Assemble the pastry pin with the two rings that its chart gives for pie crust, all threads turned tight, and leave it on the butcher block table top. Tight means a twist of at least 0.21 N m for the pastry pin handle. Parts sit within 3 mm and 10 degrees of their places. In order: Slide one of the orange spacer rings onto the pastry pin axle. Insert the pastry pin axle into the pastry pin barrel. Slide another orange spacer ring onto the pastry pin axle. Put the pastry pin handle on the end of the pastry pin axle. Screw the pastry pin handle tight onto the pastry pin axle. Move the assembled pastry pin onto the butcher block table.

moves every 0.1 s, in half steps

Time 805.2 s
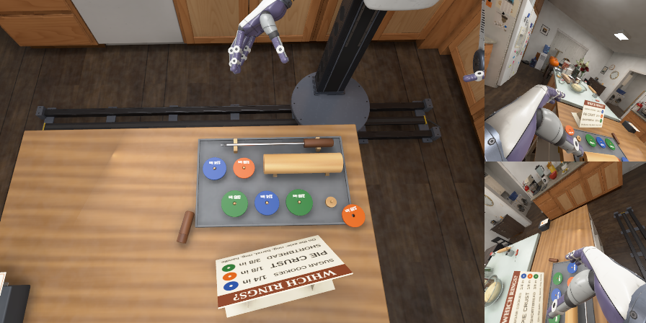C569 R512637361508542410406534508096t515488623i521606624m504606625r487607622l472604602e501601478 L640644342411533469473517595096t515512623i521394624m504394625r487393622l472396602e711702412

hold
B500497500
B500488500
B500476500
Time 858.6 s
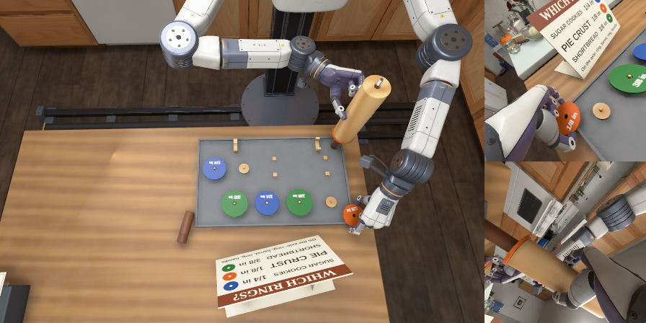C569 R575667345515500401599499515053t515513624i524581625m506581625r490542556l478542551e463654389 L582715289481598506533501594039t515490620i516416619m506456571r490460562l479461556e631653383

Lm500500497r500500497
Lm500500497r500499497l500500498
L500494500
L500478500t502478496m500500497r500499497l500500498
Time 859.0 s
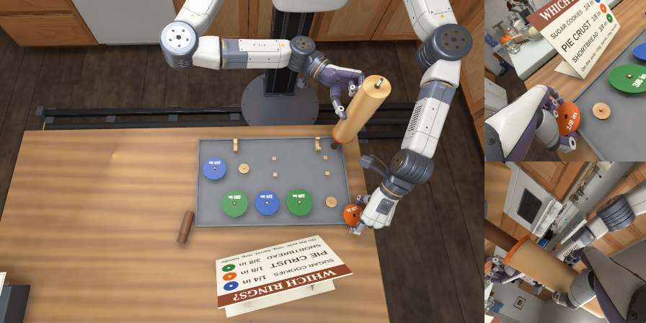C569 R575667345515500401599499515053t515513624i524581625m506581625r490542556l478542551e463654389 L582715289481598506533501594040t515491619i515417618m506456567r490460559l479460554e631653383

L503458501e514468498
L507442506500496500500t501478496m500500497r500499498l500499498
L512428517500492500500
L519412529501488502500
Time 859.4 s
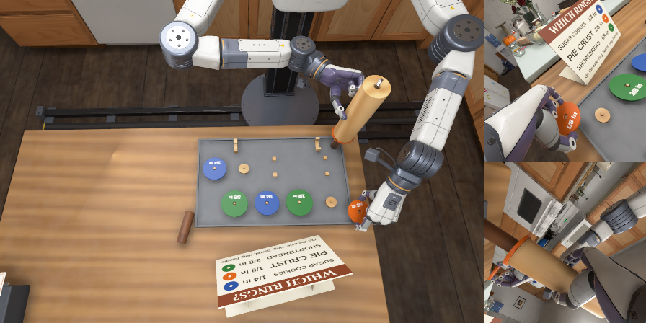C569 R575667345515500401599499515053t515513624i524581625m506581625r490542556l478542551e463654389 L583704290481598505530501595039t515491618i514417618m506456564r490459557l478459552e637645383

L524404535501484502500m500499499r499498499l500499499
L525398537500482500500e558420523
L524400540502482499500
R500502500 L524402540503484501500
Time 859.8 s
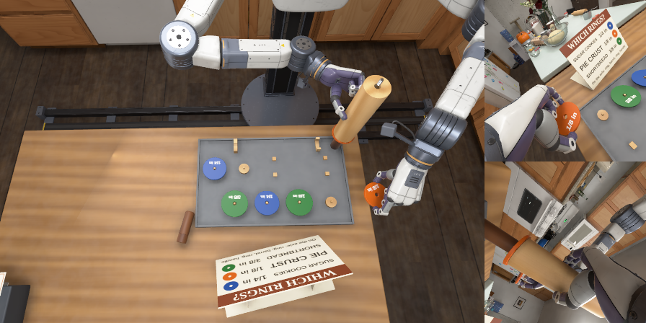C569 R575667345515500401599499515053t515513624i524581625m506581625r490542556l478542551e463654389 L588684297480598502519501598040t515491618i515417618m506455563r490457556l478458551e650630388

L523404543503484501500
L520406546502486499500
L516408552502486499500e532442534
L513410555502486499500e532442539
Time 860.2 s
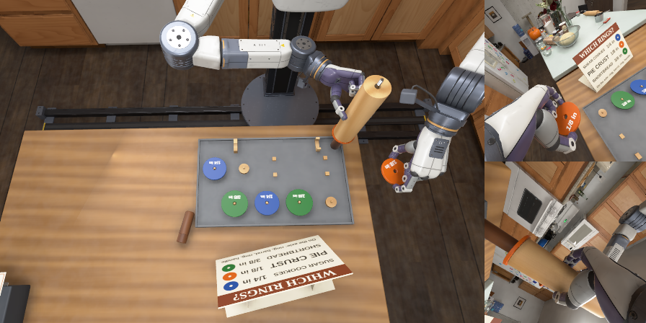C569 R575667345515500401599500515053t515513624i524581625m506581625r490542556l478542551e463654389 L592665307480598501508501600040t515491618i515417618m506455563r489457556l478458551e658619395

L513414560503488501500e529448538
L510418563503488501500e530454539
L508422569502490499500e528458540
L504424575500492500500e526458541
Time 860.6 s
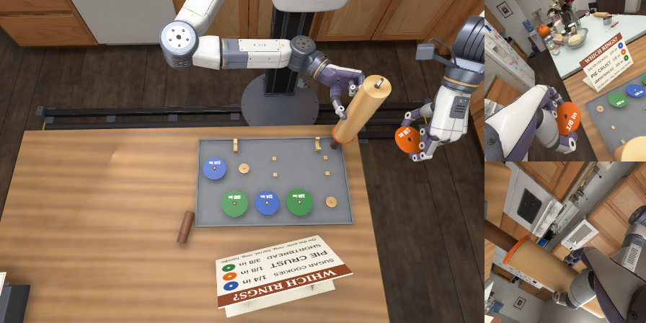C569 R575667345515500401599500515053t515513624i524581625m506581625r490542556l478542551e463654389 L594648320479598499499500600040t515491618i515417618m506455563r489457556l478458551e664609403

L501426578502492499500
L500428581502492499500
L497430580502492499500
L494432579503492501500
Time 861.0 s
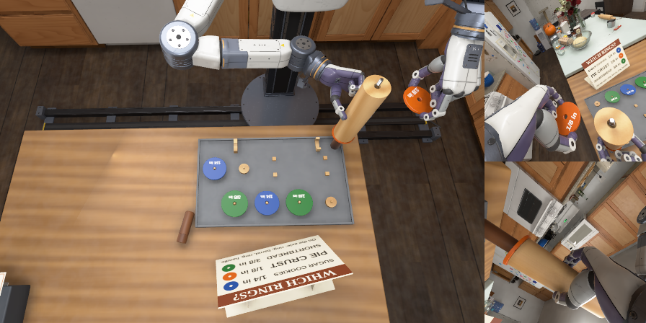C569 R575667345515500401599500515053t515513624i524581625m506581625r490542556l478542551e463654389 L594633336480598498493501600040t515491618i515417618m506455563r489457556l478458551e669602411

L485446563e500468526
L477466538502498499500
L473486514
L478496500
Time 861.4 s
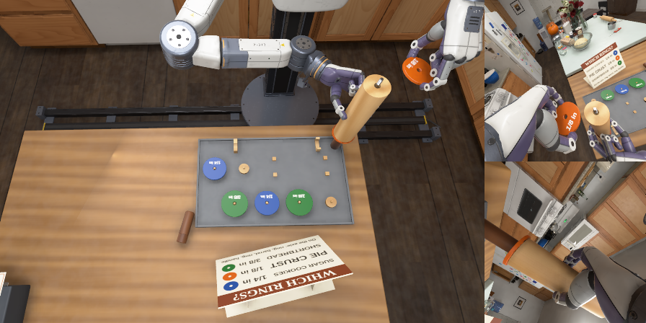C569 R575667346515500401599500515053t515513624i524581625m506581625r490542556l478542551e463654389 L591625345480598498490500600040t515491618i515417618m506455563r489457556l478458551e668597414

hold
hold
hold
hold
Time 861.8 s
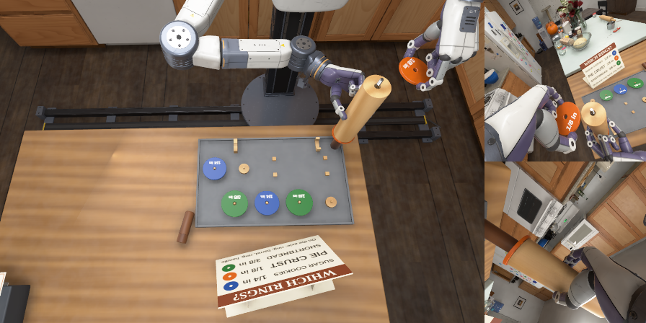C569 R575667345515500401599500515053t515513624i524581625m506581625r490542556l478542551e463654389 L590625345480598498490500600040t515491618i515417618m506455563r489457556l478458551e667596413

hold
hold
hold
L482504499500500496500
L464508498501500491500
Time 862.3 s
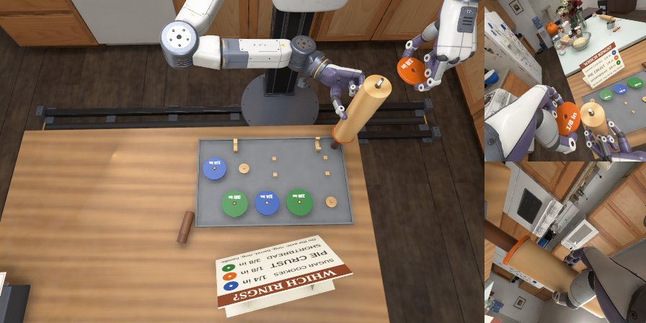C569 R576667345515500401599500515053t515513624i524581625m506581625r490542556l478542551e463654389 L588626345482598498490500600040t515491618i515417618m506455563r489457556l478458551e666596413

L446512497500500485500
L441514495501500482500
L446512495502498484500
L462510497502498488500e452478484
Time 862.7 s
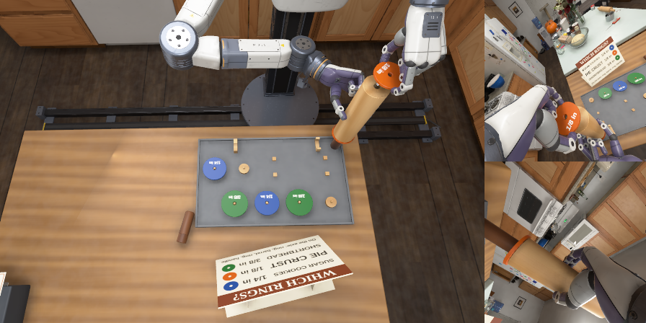C569 R575667345515500401599499515053t515513624i524581625m506581625r490542556l478542551e463654389 L577628344492600499490500599040t515491618i515417618m506455563r489457556l478458551e654592407

L480506498499500494500
L489502500
Rt504541488 L496506500
L499510498
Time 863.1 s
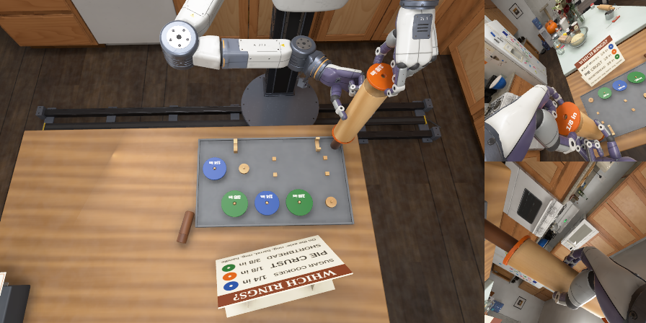C569 R575667345515500401599500515053t515513624i524581625m506581625r490542556l478542551e463654389 L575629344494600499490500599040t515491618i515417618m506455563r489457556l478458551e651590406

L499514498
L502516499
L500514500
L500512500t501478497i503520494
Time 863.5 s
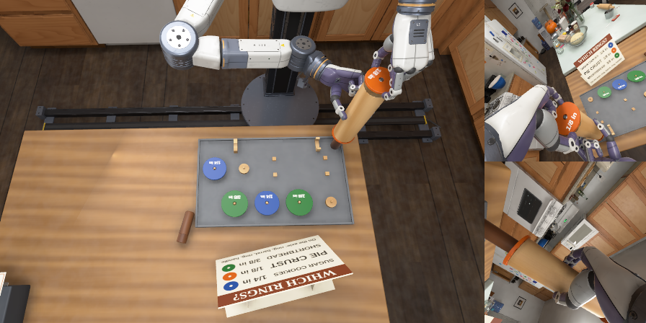C569 R575667345515500401599499515053t515513624i524581625m506581625r490542556l478542551e463654389 L575632344494600499490501599040t515491618i515417618m506455563r489457556l478458551e651591405

L499506498
hold
hold
L500500500499500498500
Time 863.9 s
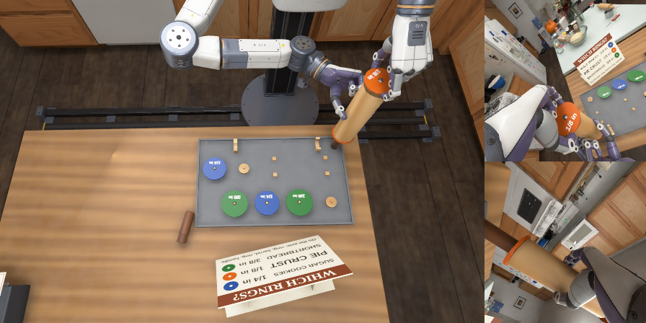C569 R575667345515500401599499515053t515513624i524581625m506581625r490542556l478542551e463654389 L575633344494600499490500599040t513492618i515418617m506455563r489457556l478458551e651591405

Lt503477497i502519496
hold
hold
L502508499
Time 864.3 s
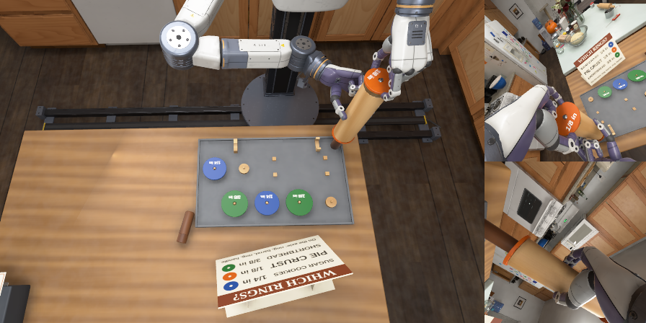C569 R575667345515500401599499515053t515513624i524581625m506581625r490542556l478542551e463654389 L575633344495600499490501599040t514492618i515418617m506455563r489457556l478458551e651591405

L502514499
L500518500
L499516498
L499512498
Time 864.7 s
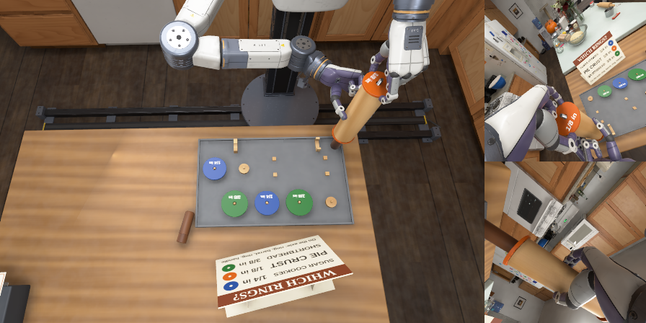C569 R575667345515500401599499515053t515513624i524581625m506581625r490542556l478542551e463654389 L575636344495600499490501599040t514492618i515418617m506455563r489457556l478458551e651592405

Lt503483499i502515498
L500502500t501494500i501505500
Lt500501502i500499502
Lt499502504i499497505
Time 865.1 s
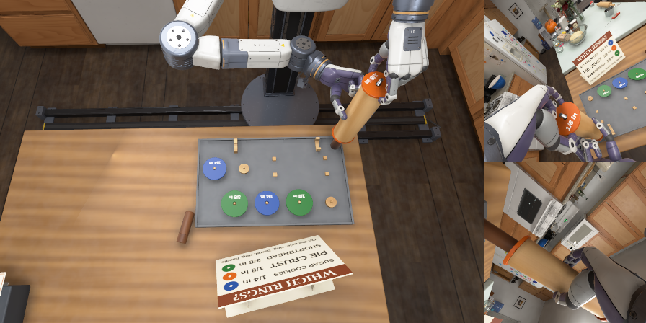C569 R575667345515500401599499515053t515513624i524581625m506581625r490542556l478542551e463654389 L575636344495600499490501599043t514493619i515416618m506455563r489457556l478458551e652592404

Lt499504506i500496508
Lt499508505i500495507m500501505r500502504l500502504
Lt500506502i500493503m500502507r500501504l500501503
Lt502504500m500502508r500502507l501502506
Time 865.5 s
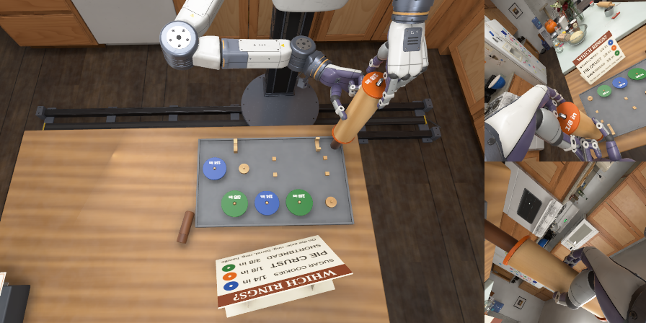C569 R575667345515500401599499515053t515513624i524581625m506581625r490542556l478542551e463654389 L575636344495600499490501599053t513500625i515408626m506457568r490458559l478460554e652593404

L504500498t502503500i500494500m500500506r500500504
L517496499m500499504r500500504l500500503
L533492501501500502500t500505500i500495500m500499503r500500502l500500502
L540494502499500509500i500497500r500500502
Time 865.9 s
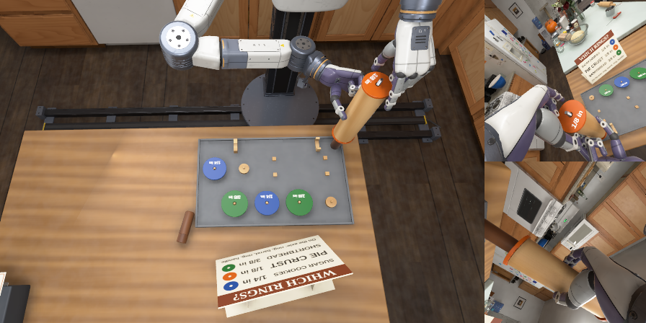C569 R575667345515500401599499515053t515513624i524581625m506581625r490542556l478542551e463654389 L579635344494600499490501599061t515505625i515402626m506456574r490459564l478460558e654593406

L538500501497500519500t500503500i500497500l501501502e552518526
L529506501497498528500r500500502l501500501
L520508502496498532500i500499500l501500501
L517510504495498535500r500501501
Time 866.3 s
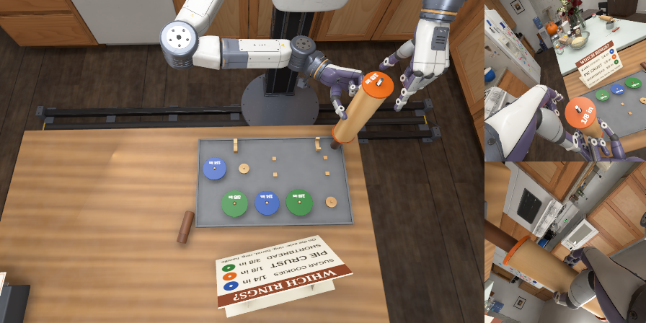C569 R575667345515500401599499515053t515513624i524581625m506581625r490542556l478542551e463654389 L584636345475597496489501599064t515507625i515400625m506456574r490459566l479461559e665598410

L516512502495498535500t500501500i500499500
L514512503496498536500i500499500
L512514503494498537500t500502500i500499500
Rt506541488i498478495 L512516502494498537500
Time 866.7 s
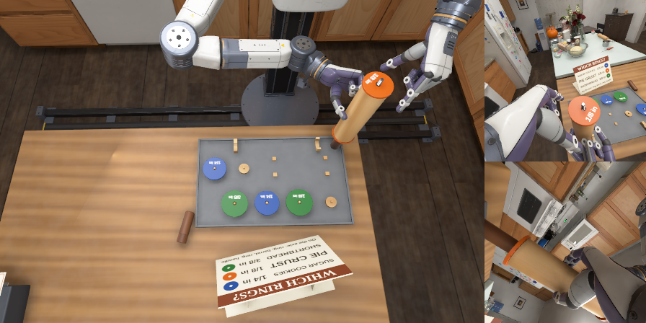C569 R575667345515500401599499515053t515513624i524581625m506581625r490542556l478542551e463654389 L586638345452587492487502599066t515508624i515399625m506456574r490460566l479461559e676608415

L510516502495500539500i500499500
L510516502495500539500
L510516502493498540500t500501500i500498499e536544534
L510516502493498540500
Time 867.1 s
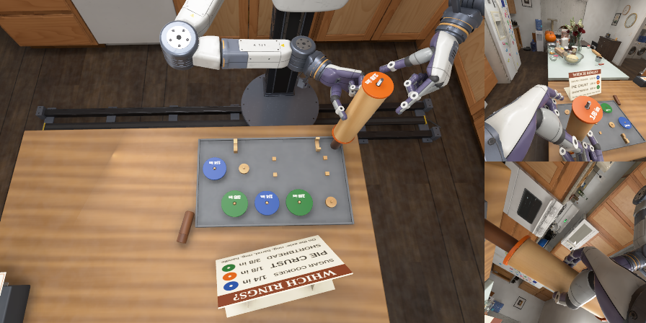C569 R575667345515500401599499515053t515513624i524581625m506581625r490542556l478542551e463654389 L587641346430571488486502599067t515509624i515398625m506456574r490460566l479461559e684618421

L508518503495498539500i500498500
L510518502495498539500
L509518501495498539500t500501500i500499500
L509518501495498539500
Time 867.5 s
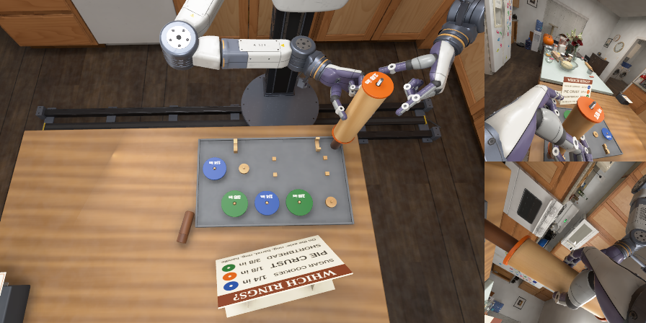C569 R575667345515500401599499515053t515513624i524581625m506581625r490542556l478542551e463654389 L588643346414549485484502599069t515510624i515397625m506456574r490460566l479461559e690627427

L507518501495498539500t500501499i500498499
L506518504493498540500
L506518504493498540500t500501500i500498500
L505518502494500537500
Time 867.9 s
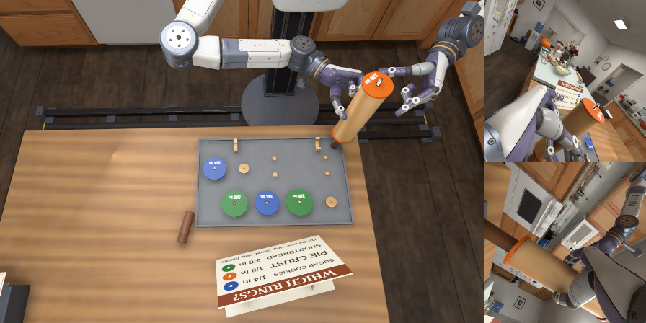C569 R575667345515500401599500515053t515513624i524581625m506581625r490542556l478542551e463654389 L588646347404523482482501598070t515511623i515397625m506456574r490460566l479461559e693638432

L505518502495500535500
L504516500495498530500
L504514500496498526500
L503508501497500519500
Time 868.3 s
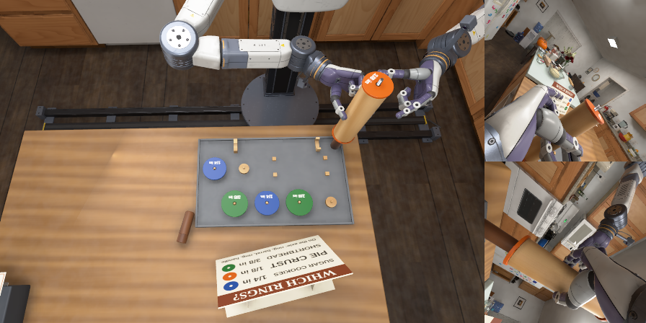C569 R575667345515500401599500515053t515513624i524581625m506581625r490542556l478542551e463654389 L589648347402503482482501598071t515512623i515395624m506456574r490460566l479461559e693654434

L502506499500500511500
hold
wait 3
Lt501501500
Li501499500m500500503
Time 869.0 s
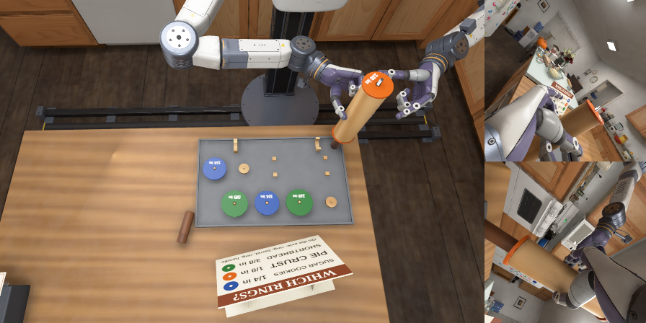C569 R575667345515500401599500515053t515513624i524581625m506581625r490542556l478542551e463654389 L589648347402500482482500598071t515512623i515395624m506456574r490460566l479461559e692658435

Li504499501m499497520
Li507500501m499476542
Li507500501m500453545
Li505500500m501441531
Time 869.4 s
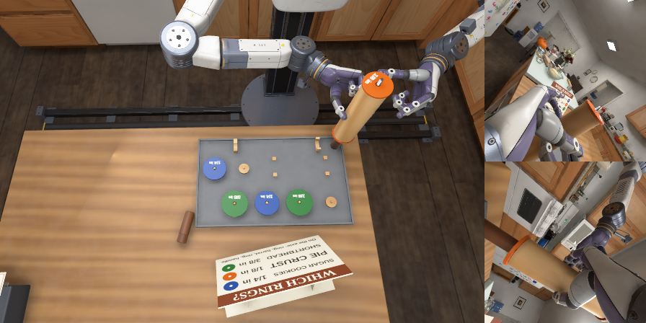C569 R575667345515500401599500515053t515513624i524581625m506581625r490542556l478542551e463654389 L589648347402500482482500598082t515513623i521395624m505437615r490460566l479461559e692658435

Lm501464511
Lm501478501
hold
Lt500495501i501502500m500504499
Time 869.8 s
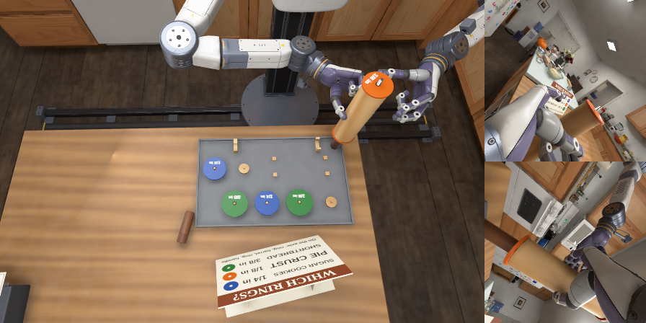C569 R575667345515500401599500515053t515513624i524581625m506581625r490542556l478542551e463654389 L589648347402500482482500598096t515512623i523398625m506395626r490460566l479461559e692658435

L490500498t500488502i501510500m500511500
L481500495t499486501m500512500
L469500494t499494500m500505500
L466500493t500497500i500500499m500504500
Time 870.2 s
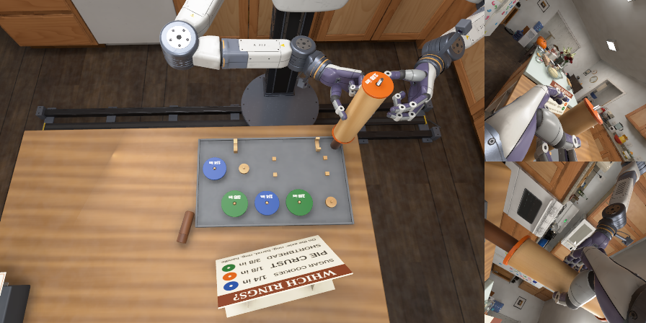C569 R575667345515500401599500515053t515513624i524581625m506581625r490542556l478542551e463654389 L586648347402500482482500598077t515499625i524408626m506407625r490460566l479461559e691659432

L462500492t500498500
L464500492t500491501i499503500m500505500r500500498l500500499
L469500494t500497500i500501500m500501500r501500500l500501500
L476500495t500493500i500505500m500504500r500500499l500500499
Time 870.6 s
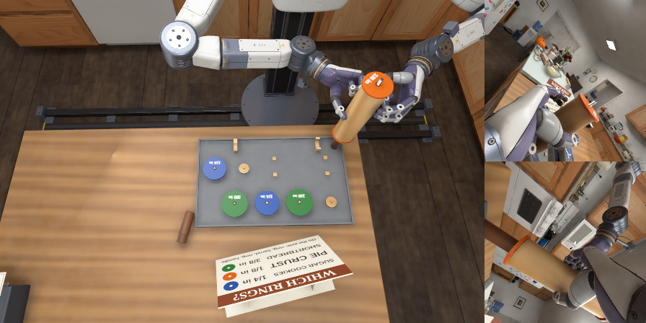C569 R575667345515500401599499515053t515513624i524581625m506581625r490542556l478542551e463654389 L579648345402500482482500598070t515494625i524409626m506410625r490460565l479461559e687663426

L484500498t500503499i500499500m500498500r500500501l500500501
L492500497
hold
hold
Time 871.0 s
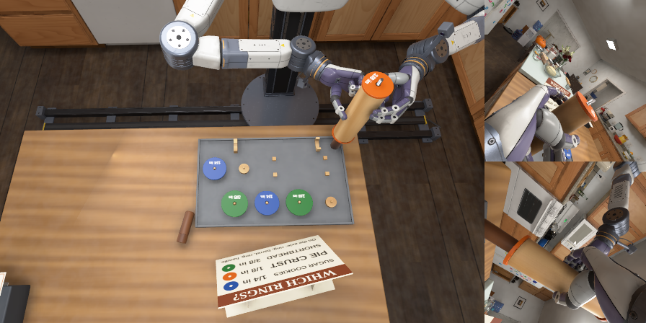C569 R575667345515500401599500515053t515513624i524581625m506581625r490542556l478542551e463654389 L577648345402500482482500598073t515497624i524409626m506409625r490460566l478461560e685664424

Lt500494500i500504500m500505500
hold
L500500500t500494500i500504500m500505500
Lt500495500i500504500m500505500
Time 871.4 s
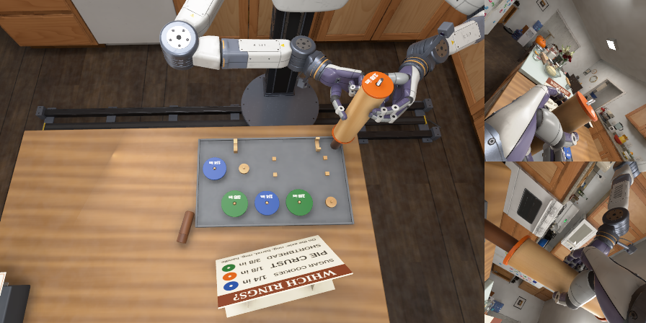C569 R575667345515500401599500515053t515513624i524581625m506581625r490542556l478542551e463654389 L577648345402500482482500598063t515491624i524413626m506414625r490460566l478461560e685664424

Lt500495500i500504500m500505500
Lt500495500i500504500m500505500
Lt500501500i500505500m500501500
Lt500501500
Lt500495500i500502500m500503500
Lt501478497i499508499m500510498r500500498l501500498
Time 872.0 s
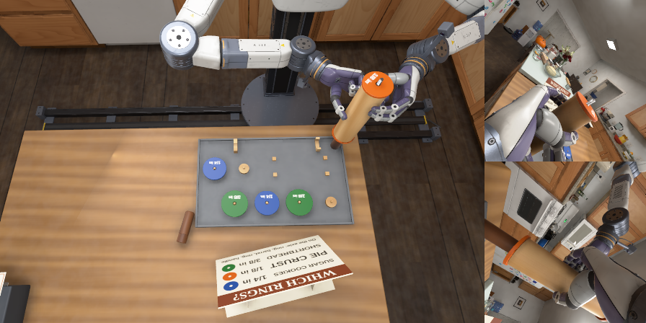C569 R575667345515500401599500515053t515513624i524581625m506581625r490542556l478542551e463654389 L577648345402500482482500598057t515489624i524418626m506417626r490460566l478461560e685664424

Lt503463492i499515498m500517496r500500497
Lt503459489i499519497m500520495l501500497
Lt503459488i499521496m499521494r500500497l501500497
Lm499522494r500500497
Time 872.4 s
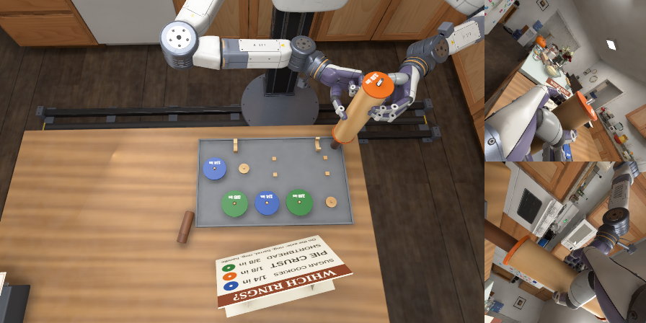C569 R575667345515500401599500515053t515513624i524581625m506581625r490542556l478542551e463654389 L576648345402500482482500598053t515486624i524419625m506418625r490460562l479461556e685664424

Ll501500498
Lr500500497l500500498
hold
Lt504460488r500499497l500500498
R500504500t502524496i499488499m500489498
Rt500502500i500499500m500499500
Rt500498500i500502500m500502500 Lr500499498l500499499
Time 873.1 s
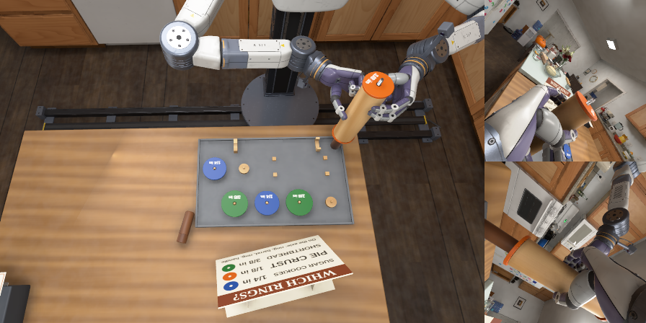C569 R576667345515500401599499515054t514512625i523581625m506582626r490542556l478542551e463654389 L577648345402500482482500598053t515486624i524419625m506418625r490459558l479461553e685664424

Rt501496500i500504500m500504500
Rt501490499i500509500m500508500r500499502l500499501
Rt501487499i500513500m500512499r500500504l501498503
Rt500493500i500507500m500507500r500499503l501497504 Lr499499499l500499499
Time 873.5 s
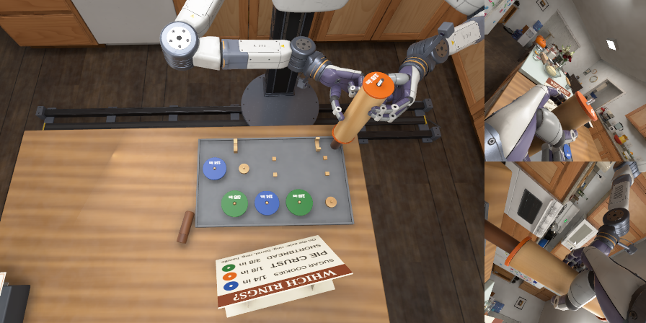C569 R575668345515500401599499515072t515503624i524591625m506590626r490542558l478541552e463654389 L577648345402500482482500598053t515486624i524419625m506419625r490459557l479460552e685664424

Rt500499500i500501500m500501500r500499506l501499505
R499500507t500501500i500498500m500499500
R496500526r500499505l500500502
R490500543t500497500i500503500m500503500l500500502 L500502500
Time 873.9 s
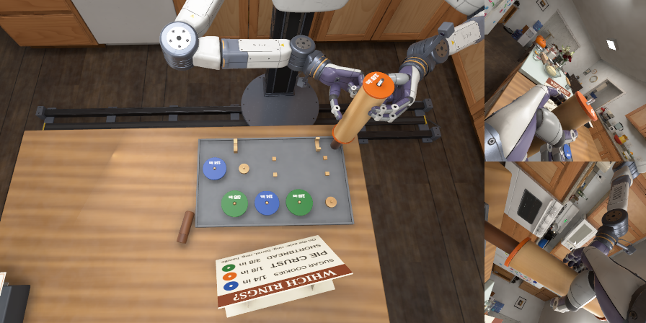C569 R575668347515500401599499515076t515501624i524592625m506592625r490541564l479540557e462655389 L577648345402500482482500598053t515486624i524419625m506419625r490458556l478459551e685664424

R485498556r500500502
R467500551l500500502
R439502530499502498500e441500536 L500502500
R419506504501504493500t500501500i500499500e423504555
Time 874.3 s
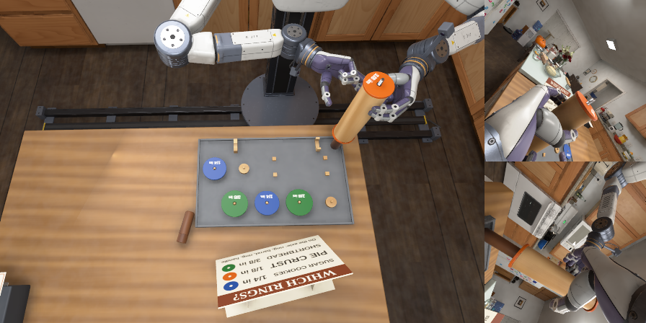C569 R569668357515500401599499515081t515499624i524595625m506595625r490541566l478539559e456656393 L577648345402500482482500598053t516486624i524419625m506419625r490458556l478459551e685664424

R413508480502510484500l501500501e425518563 L497504499
R420514465504514474500t500502500i500498500m500499500e441530560
R428518454504518468500
R433520450505520465500t500504501 L502504499
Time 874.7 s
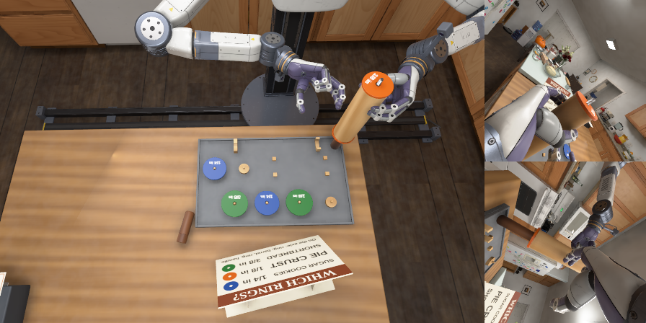C569 R552670351506501400598483506079t515500624i524593625m506594625r490541566l479539560e443661405 L576648345402500482482500598053t516486624i524419625m507419625r490458556l478459551e685664424

R435520450505520465500t500501500i500499500m500498500
R433520450505522465500t500503500m500499500
R433520450503522466500t500507501i500497501m500497500r500500499l500500499e489524526
R433520450505522465500t500503500i500498500m500499500r500499500l500499500
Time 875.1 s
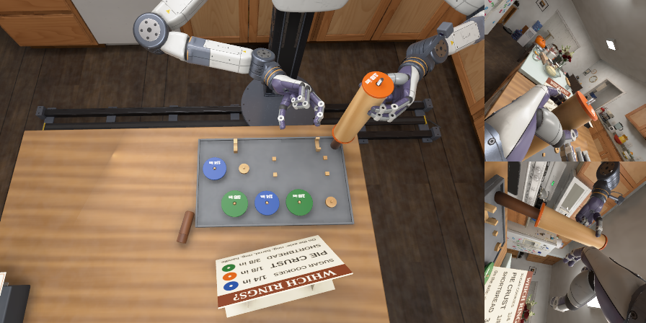C569 R538674341492504400591460491074t515504624i524592626m506593625r490541566l479539560e440668413 L576648345402500482482500598053t516486624i524419625m507419625r490458556l478459551e685664424

R434520448505520465500t500508500i500495500m500495499r500500499l500500499
R435520449505520465500t500499500i500502500m500499500r500500501l500500501
R433518450505522465500t500508500i500497500m500494500r500500499l500501499
R433518450505522465500t500497500i500499500m500499501r500500501l500500501e501514506
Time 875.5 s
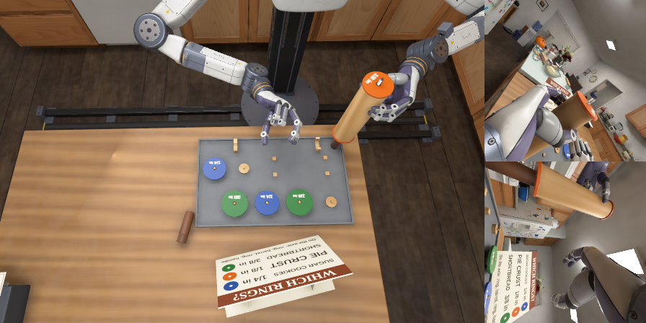C569 R523678331480511403576440477067t515508625i524591626m506589625r490540566l478539559e439672416 L576648345402500482482500598053t516486624i524419625m507419625r490458556l478459551e685664424

R433518450505522465500m500499500e503512503
R435518449505520465500t500496500i500498500m500499500e504510500
R435518449505520465500m500499500
R435518449505522465500t500501500i500501500m500499500
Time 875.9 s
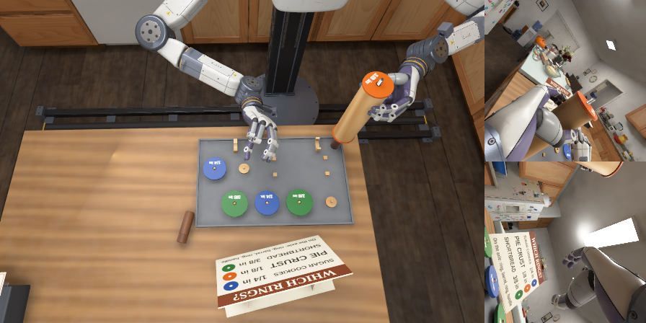C569 R510682321470521407555424466065t515507625i523587626m506587625r490540566l478539560e439674417 L576648345402500482482500598053t516486624i524419625m507419625r490458556l478459551e685665424

R436516451505522465500t500509500i500498500m500496500r500500498l501500498
R439516454505522465500t500501500i500500499m500499500r500500499l501500500
R445516458503520466500t501511499i500493500m500493499r500500498l501500498 Lt502460488r500499500l500499500
R448514459503522466500t500499500i501500500m500499500r500500501l500500501e516510487
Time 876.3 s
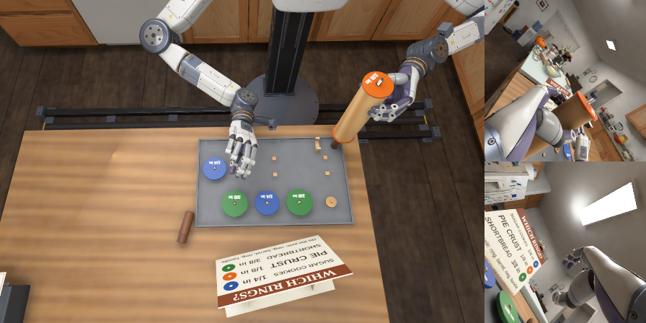C569 R497686312464531412530415457058t515511625i523586625m506584625r490540565l479539559e442677416 L576648345402500482482500598053t516486624i524419625m507419625r490458556l478459551e685665424

R450514460503522466500t500506499i500498500m500496499r500501500l500500499
R453512461503522466500t499496500i500499500m500501500r500500501l500500501
R456512464503520466500t500497500
R460510467503522466500t500497500i500498500m500501500
